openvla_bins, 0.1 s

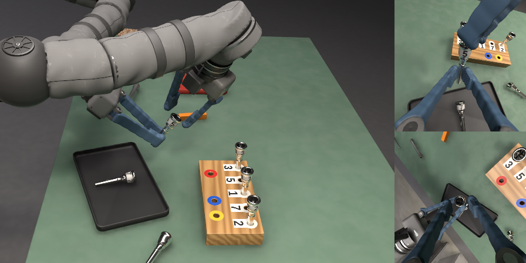R -33 -41 1015, -36 50 79, 72 69 -11, 35. L -86 10 1057, 72 59 36, 2 50 -87, 10. Camera 708, 6 -83 -55

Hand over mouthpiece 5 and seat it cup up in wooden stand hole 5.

128 128 128 128 128 128 73 128 128 128 128 128 128 1
